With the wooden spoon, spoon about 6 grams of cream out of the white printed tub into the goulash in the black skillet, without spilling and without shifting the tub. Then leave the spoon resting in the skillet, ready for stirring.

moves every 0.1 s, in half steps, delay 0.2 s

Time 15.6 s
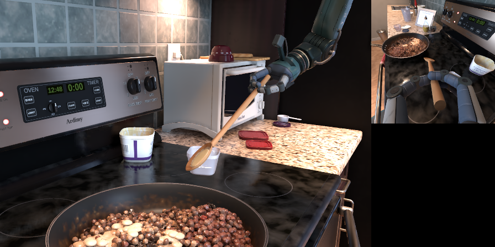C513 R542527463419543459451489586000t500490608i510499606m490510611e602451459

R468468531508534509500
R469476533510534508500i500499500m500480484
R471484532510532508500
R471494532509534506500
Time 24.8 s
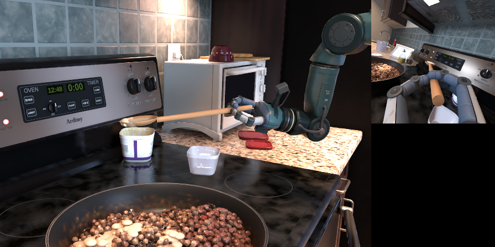C513 R529540454408478467476465591000t500490610i510499608m490510610e593497461

R499502442502466496500
R499504442501466497500
R500506440501466497500
R499508442501468497500
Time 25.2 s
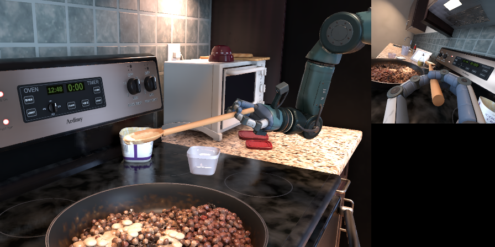C513 R529540440419481445453465581000t500490610i510499608m490510610e590498459

R501508448501470497500
R499508457501476497500
R499506467502482499500
R500504476502488499500
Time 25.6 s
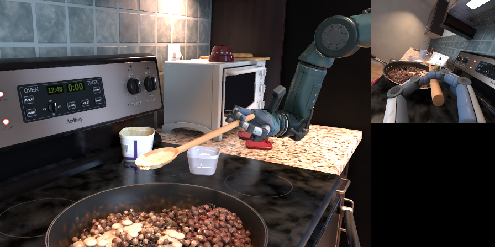C513 R529542428434483427435466568000t500490610i510499608m490510610e586500456

R501502487500494500500
R501500494
Rt500514491m500479482
hold
